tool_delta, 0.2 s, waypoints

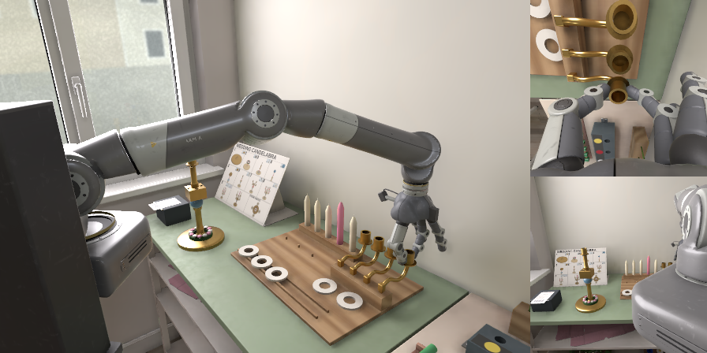R 355 519 828, 0 100 0, 84 0 54, 23, tips 0 -25 176, 30 104 172, 0 22 178, -30 103 172. Base. Camera 1405, -2 33 95, 100 5 0

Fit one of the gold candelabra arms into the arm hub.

R500500484500500500485t500517494i500496502m500475490r500493503 B500500500
